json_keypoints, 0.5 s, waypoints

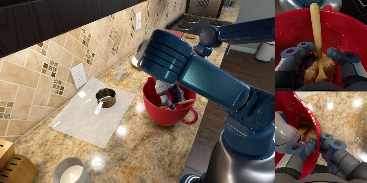R 165 432 1059, -26 35 -90, 96 -3 -29, 0, tips 0 -16 116, 16 4 118, -15 7 119. L 45 403 1027, -25 -70 -67, -97 21 15, 22, tips 0 23 116, 15 -21 117, -15 -21 118. Camera -435 306 1491, 65 37 -66, 50 -86 1
{"right": {"points": [196.3, 389.3, 1166.5, 155.7, 431.9, 1061.4, 174.8, 431.3, 1055.7], "thumb": [0.0, -16.5, 115.7], "index": [15.7, 4.2, 117.9], "middle": [-15.3, 6.6, 118.9]}, "left": {"points": [75.5, 487.3, 1107.5, 25.2, 407.6, 1030.5, 65.5, 398.9, 1024.3], "thumb": [0.0, 22.9, 115.9], "index": [15.2, -21.2, 117.5], "middle": [-15.0, -21.5, 117.7]}}

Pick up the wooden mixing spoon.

{"right": {"points": [197.1, 389.2, 1166.3, 156.3, 431.7, 1061.3, 175.5, 431.0, 1055.5], "thumb": [0.0, -8.5, 110.7], "index": [14.7, 1.2, 116.9], "middle": [-15.2, -2.0, 113.9]}, "left": {"points": [76.3, 481.6, 1107.1, 14.2, 409.9, 1030.7, 52.8, 395.7, 1024.0], "thumb": [0.0, 23.5, 115.8], "index": [15.5, -22.0, 117.7], "middle": [-15.0, -21.6, 117.7]}}
